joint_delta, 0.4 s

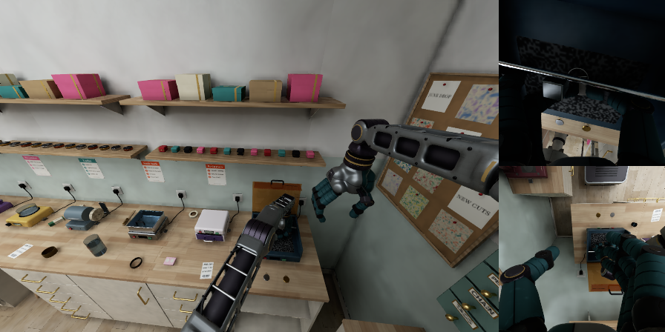R joints 0 8 5 92 -21 79 -82, 601 -312 601, 4 0 -100, 1 100 0, 106, tips 0 -69 232, 37 66 234, 0 66 234, -37 66 234. L joints -24 88 -17 36 -8 68 126, 849 -114 66, -3 12 -99, 18 -98 -13, 13, tips 0 23 208, 37 -131 229, 0 -19 211, -37 -132 229. Torso joints 270. Camera 69 5 1117, 86 8 -51, 9 -100 0

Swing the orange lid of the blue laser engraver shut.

R510454496554514425497499t500500500 L487482500520501501506514t500506500i500480488m500492500r500479487
